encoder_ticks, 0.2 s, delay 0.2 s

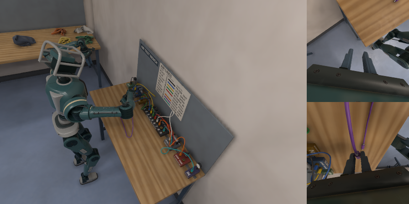R joints 103 35 -116 100 116 -55 129, 444 -75 138, -9 37 -93, -97 -24 0, 16. L joints 106 102 -82 121 -73 97 155, 312 415 283, 19 -22 -96, -73 -68 1, 27. Torso joints 464. Base. Camera -49 -1116 1344, 44 56 -70, 85 -50 13
3219,2443,728,3185,3368,1424,3517,16,3254,3212,1110,3420,1222,3150,3807,27,464,0,0,2048

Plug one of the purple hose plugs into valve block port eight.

3313,2476,694,3185,3310,1252,3332,0,3255,3212,1110,3420,1222,3150,3807,27,464,0,0,2048
